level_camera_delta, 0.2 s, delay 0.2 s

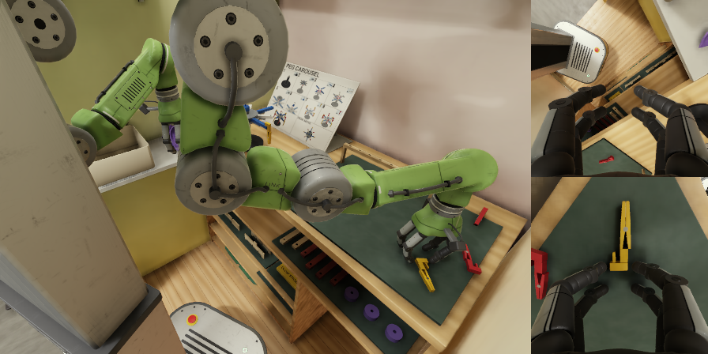R 384 534 405, 0 100 0, -100 0 3, 35, tips 19 -25 147, 18 26 147, -18 25 146, -18 -25 146. L -260 400 706, 5 100 0, 3 0 100, 39, tips 18 27 147, 18 -27 146, -18 -27 147, -18 27 146. Base. Camera 558, 0 60 80, 100 0 0

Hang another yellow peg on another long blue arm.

R500501500500500500489t500505500i500494500m500495500r500504501 L500500500500500500501t500501499i500500500m500500500r500500500 B500500500
